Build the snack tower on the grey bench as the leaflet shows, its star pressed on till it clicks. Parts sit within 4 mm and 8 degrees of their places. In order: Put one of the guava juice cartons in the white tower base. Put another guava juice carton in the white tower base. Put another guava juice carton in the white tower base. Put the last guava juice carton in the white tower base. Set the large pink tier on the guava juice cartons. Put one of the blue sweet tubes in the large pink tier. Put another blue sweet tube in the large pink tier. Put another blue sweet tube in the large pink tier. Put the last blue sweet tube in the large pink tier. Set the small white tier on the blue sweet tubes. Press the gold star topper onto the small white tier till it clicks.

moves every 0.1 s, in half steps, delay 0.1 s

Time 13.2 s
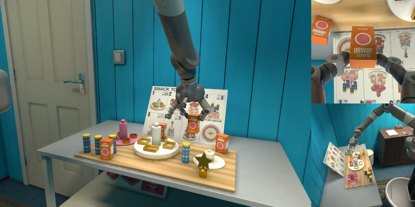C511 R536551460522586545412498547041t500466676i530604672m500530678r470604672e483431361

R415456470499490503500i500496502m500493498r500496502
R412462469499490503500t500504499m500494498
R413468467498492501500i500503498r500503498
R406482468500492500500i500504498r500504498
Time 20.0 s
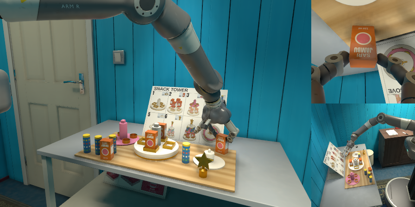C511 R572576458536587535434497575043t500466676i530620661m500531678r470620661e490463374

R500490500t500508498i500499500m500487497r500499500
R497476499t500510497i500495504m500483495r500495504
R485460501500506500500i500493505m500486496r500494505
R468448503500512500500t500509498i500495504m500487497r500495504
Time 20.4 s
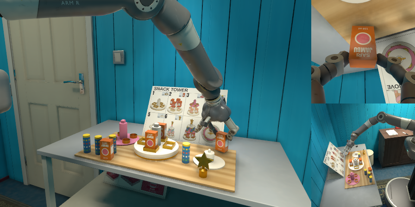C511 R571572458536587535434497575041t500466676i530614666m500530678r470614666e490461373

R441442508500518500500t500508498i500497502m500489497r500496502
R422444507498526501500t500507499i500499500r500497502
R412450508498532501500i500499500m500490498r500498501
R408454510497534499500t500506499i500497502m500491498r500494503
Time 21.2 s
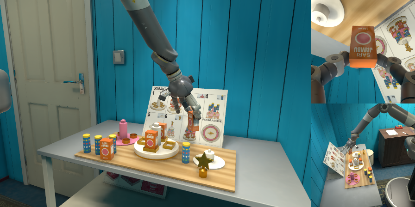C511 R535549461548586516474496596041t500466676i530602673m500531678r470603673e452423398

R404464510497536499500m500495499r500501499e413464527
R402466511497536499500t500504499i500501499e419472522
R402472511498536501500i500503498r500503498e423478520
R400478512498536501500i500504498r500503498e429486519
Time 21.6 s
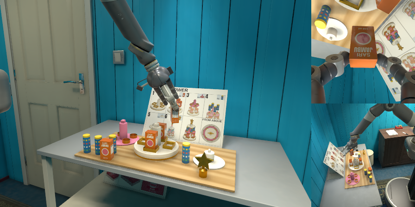C511 R516542463550586505497496600042t500466676i530603672m500531678r470604672e437417402

R400490512497536499500t500503499r500503498
R402508511498534501500i500503499
R412536510498532501500
R428562508496526502500
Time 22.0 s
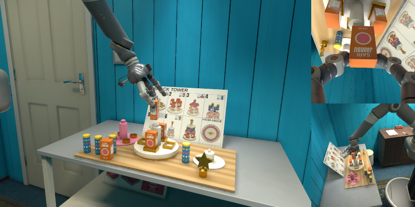C511 R493543466549586490526496596042t500466676i530608670m500531678r470607670e420418409

R452576507498516501500t500505499i500499500m500493498r500499501
R475578504498508501500r500497502
R491566500500504500500i500497501m500492498r500496503
R497554499i500495503r500495502
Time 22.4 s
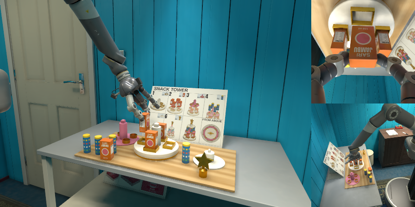C511 R486557467548586485534498594042t500466676i530606670m500531678r470605671e418427416

R498538501i500495503r500496502
R499524498
R499512498
hold
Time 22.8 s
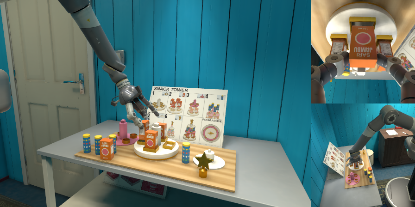C511 R486564467548586485535497594042t500466676i530602673m500531678r470601673e418433420

hold
R500500500
hold
hold
R500504500501500502500
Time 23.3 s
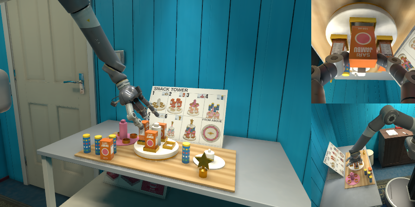C511 R485564467548586485534497594042t500466676i530601673m500531678r470601673e418432419

R500508500502500504500
R502510499
R501514497
R499516498
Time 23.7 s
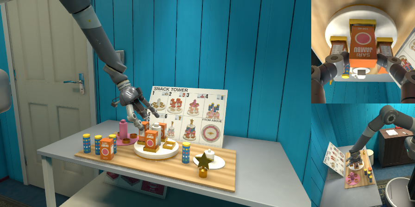C511 R486566466547587486535497594042t500466676i530601673m500531678r470601673e419433420

R500516500
R501512502
R500510500
hold
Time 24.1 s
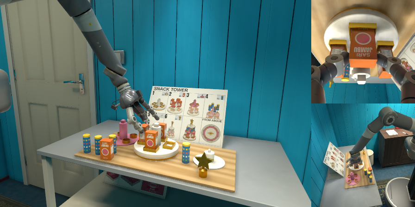C511 R486569467547587486535497594042t500466676i530601673m500531678r470601673e420435421

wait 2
Rt500504499m500495499
Rt500501500m500498500
R500498500t500499500m500501500
R500494500t500498500m500502500
R499482498t500496500m500503500
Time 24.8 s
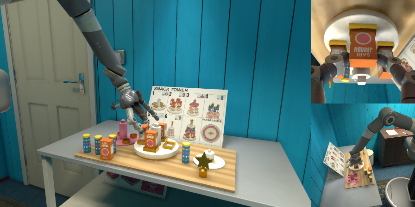C511 R486569467547587486534497594044t500465676i530601673m500532678r470601673e420435420

R496468497501504502500t500495500m500504500
R489464492503514505500t500494500i500511493m500507500r500512493
R483468484502524508500i500516490m500505500r500516490
R476478481503530510500i500516489r500518488
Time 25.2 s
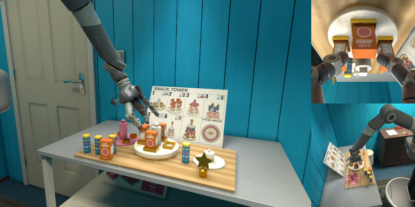C511 R484562465543589484541496591054t500460676i530606671m500537678r470606671e420429417

R474486480506534511500i500513490r500513490
R473490478506534511500i500509493r500509493
R472494476506534511500r500506495
R474496475507534510500i500503497
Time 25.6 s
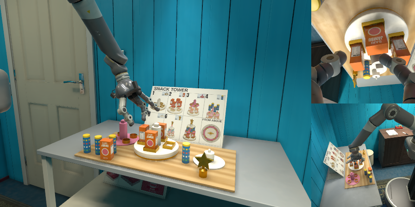C511 R477558460532592478563496578057t500459676i530623659m500539678r470623659e422425414

R475498477509534509500
R472500476509536509500i500501499r500501499
R472500476509534509500i500505496r500502498
R474502475509534509500i500505496
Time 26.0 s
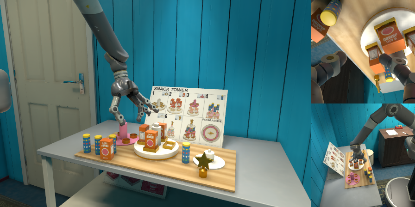C511 R471558455520596478582496557057t500458676i530621660m500539678r470623659e423420410

R474502475511534508500
R471504475511534508500
R472504476512534505500r500503497
R471506475512534505500
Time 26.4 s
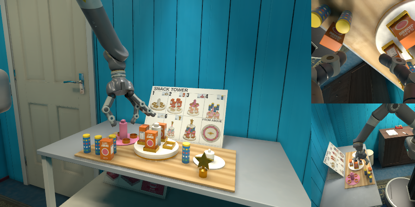C511 R465558451511598482593497537057t500458676i530624658m500539678r470623659e424417407

R471508475512534505500
R471510475513534502500
R472510476513534502500
R471514475512534501500
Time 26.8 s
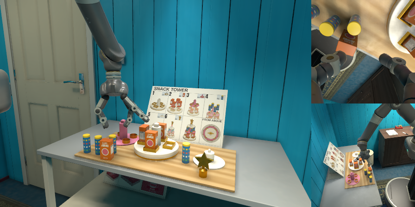C511 R457559445504599490600497507057t500458676i530624658m500539678r470622659e423411402

R474520475512532501500
R475526479510526502500
R480530483509522500500
R487530489506514499500
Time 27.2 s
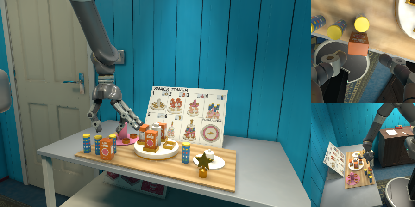C511 R452563441502600497599497486057t500458676i530623658m500539678r470622659e423410401

R495526494502506499500
R499516498
hold
hold
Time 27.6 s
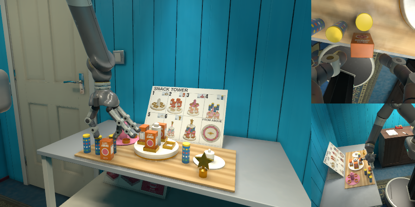C511 R450568439503600499598497479057t500458676i530623658m500539678r470622659e423412403

hold
R500518500
R498534501t500504500m500495500r500502498
R498540501t500505500m500494500
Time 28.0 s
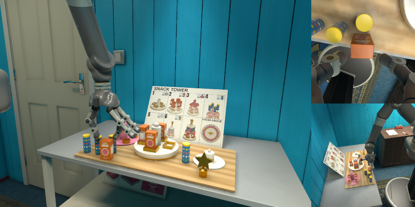C511 R450569439503600499598497479057t500458676i530623658m500539678r470622659e423412404

R498534501
R499520498t500505500m500495500r500503497
R499508498t500505500
Rt500506499i500500499m500491498r500502498
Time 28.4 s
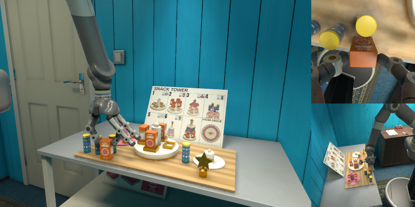C511 R450576439503600499598497479046t500464676i530623658m500533678r470621660e425417407

Rt500512497i500497503m500481494r500499501
R500500500t500508498i500492506m500485496r500494504
R500488500i500491507m500487497r500492506
R502472499t500507499i500492506m500490498r500492506
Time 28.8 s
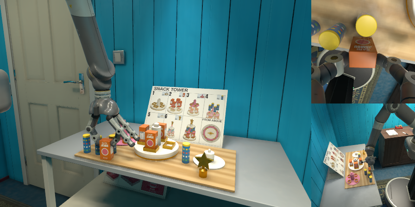C511 R450576439503600499598497479041t500466676i530617663m500530678r470617664e425416407

R507450501500494500500t500506499i500492505m500491498r500492505
R518432504500488500500t500505499i500492505m500492498r500492505
R537424510500478500500t500504499m500493498
R552426513500468500500t500503499i500495503m500495499r500495503
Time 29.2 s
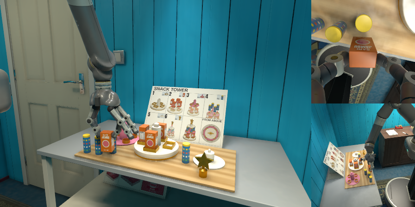C511 R452565440503600500599497484041t500466676i530608669m500530678r470608670e423410401

R560440516500464500500i500497501m500496499r500498501
R560452516498464501500i500501499r500501499
R560460516498462501500i500504498m500495499r500503498
R560466516500462500500t500504499i500503498
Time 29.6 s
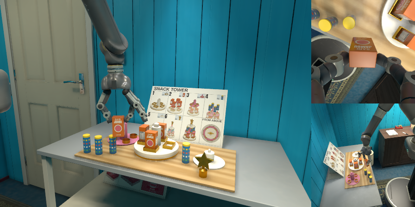C511 R466550443503600500599497514042t500465676i530605671m500531678r470605671e430404392

R560472516500464500500t500505499m500493498r500501500
R560474516500464500500i500497501r500498501
R560476516500462500500
R562478515500462500500i500498501
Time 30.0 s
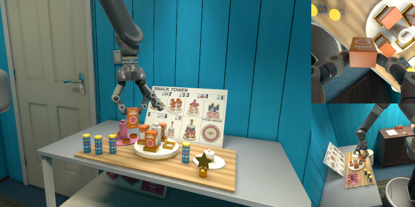C511 R478544446503600501592497539042t500465676i530606670m500530678r470607670e436405389

R562480515500464500500
R560484516500464500500
R560490516500464500500
R560494516502464499500
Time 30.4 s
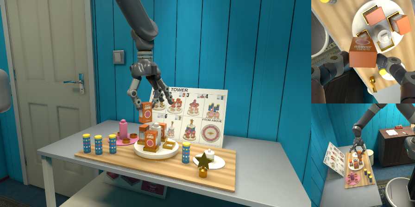C511 R493539450502600502574497567042t500465676i530605671m500530678r470604671e446409388

R559504514502462499500i500499501r500499501
R560512516501462497500
R560530516499464498500
R558550515500466500500
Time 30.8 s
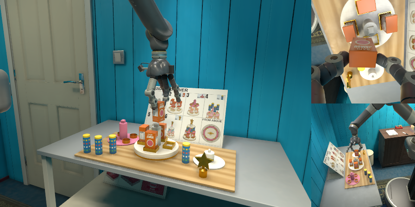C511 R507540453502600502552497586042t500465676i530604672m500530678r470604672e456417389

R544572511502472499500
R529582508502482499500
R513576504502492499500e528546510
R504562503e519532506
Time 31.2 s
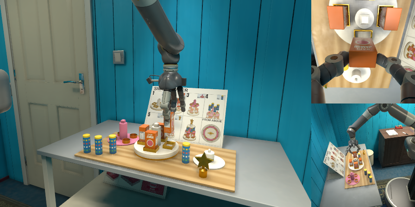C511 R515553455501600502536498593042t500465676i530604672m500530678r470604672e463428391

R500542500501500497500
R499526498
R497514499
hold
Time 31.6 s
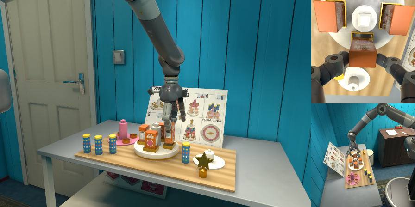C511 R516564455502600502535497594042t500465676i530604672m500530678r470604672e466434393

R500500500
hold
hold
R500504500502500504500
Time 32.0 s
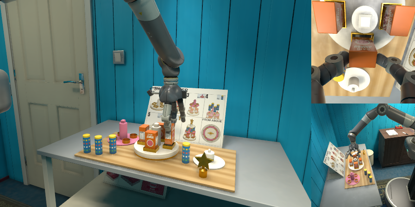C511 R516564455502600503535497594042t500465676i530604672m500530678r470604672e466434393

R501508502501498506500
R503512501
R500514500501500502500
R497516499
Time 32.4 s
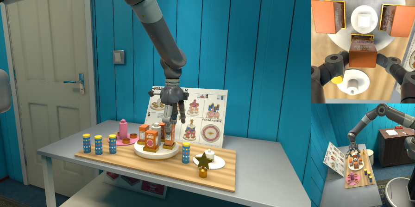C511 R516566456499600503534497594042t500465676i530604672m500530678r470604672e468436393

R499514498
R500514500
R500510500
R500506500
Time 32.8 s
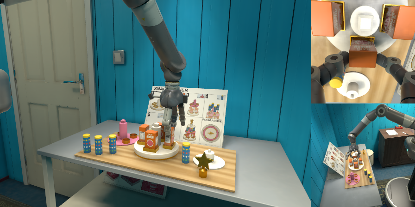C511 R516569456499600503534497594042t500465676i530604672m500530678r470604672e469438393

hold
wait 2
Rt500502499m500497499
R500500500t500501500m500499500
R500498500t500498500m500501500
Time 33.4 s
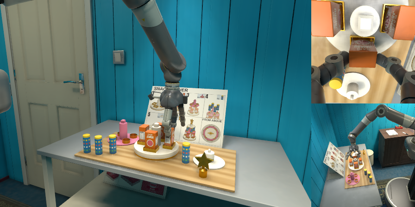C511 R516569456499600503534497594042t500465676i530604672m500530678r470604672e469438393

R500494500t500497500m500503500
R500482500t500496500m500504500
R496470502t500499500m500500499
R482456509t500497500i500509495m500504500r500509495
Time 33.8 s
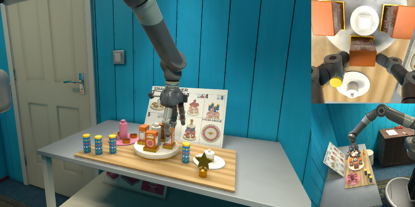C511 R516566456499600504534497594048t500462676i530604672m500534678r470604672e468435392

R464450521t500498500i500514491r500515490
R442458537i500516489m500504500r500514490
R423474547497498499500i500512491r500511491
R417490552i500508493r500509492
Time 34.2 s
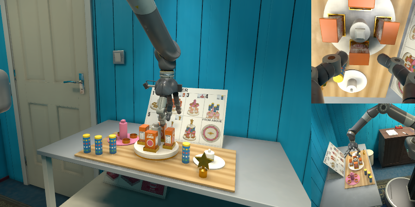C511 R508557460499600504534497594052t500461676i530616664m500536678r470615665e463429393

R415500553500498500500r500508493
R416506551500498500500i500502498r500505496
R416510551i500505496r500503497
R415514553500498500500i500505496r500505496
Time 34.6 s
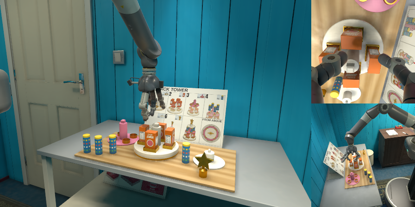C511 R487556474500600503533497594054t500461676i530620661m500537678r470621661e451428403

R415514553i500504496
R420514551499498498500i500501499
R425516546i500501499
R435516540i500503497
